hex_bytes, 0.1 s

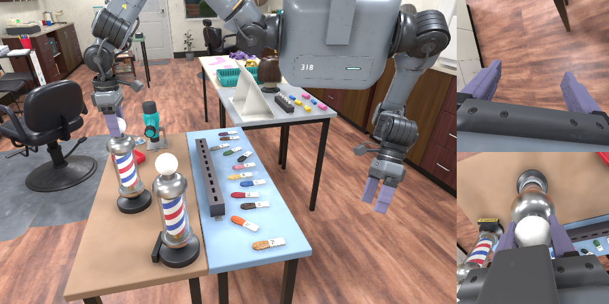R -341 353 769, 0 100 0, -10 0 99, 50. L 395 523 611, -28 88 -37, 14 42 89, 94. Camera 641, -1 50 87, 100 2 0

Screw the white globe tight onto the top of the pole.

7F47FB8268027FFA7285C800800800800800800000
